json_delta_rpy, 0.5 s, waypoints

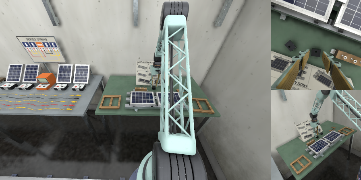R 635 -622 889, 0 0 -100, 49 87 0, 53. Base. Camera 46 156 1605, 59 -49 -64, -64 -77 0

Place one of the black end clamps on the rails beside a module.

{"arm": {"position": {"x": -1.7, "y": 0.1, "z": -20.1}, "rotation": {"roll": 0.0, "pitch": 0.0, "yaw": 0.4}}}
